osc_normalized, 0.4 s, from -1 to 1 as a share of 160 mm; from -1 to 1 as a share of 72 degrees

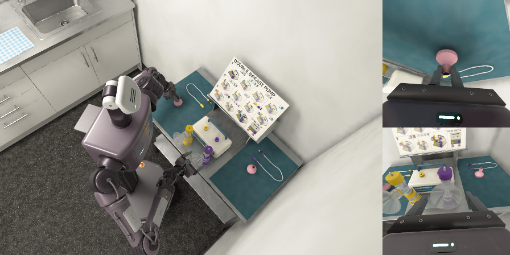R 369 108 191, 44 75 -50, 86 -51 -1, 96. L 109 528 60, 57 9 -81, -18 98 -2, 22. Base. Camera 396 -375 1553, -8 44 -90, 95 31 7

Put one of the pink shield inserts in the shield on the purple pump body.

[0.146, -0.162, 0.311, 0.152, 0.021, 0.107, -0.01, 0.169, -0.180, 0.389, -0.113, -0.078, -0.143, 0.63, 0.000, 0.000, 0.000]
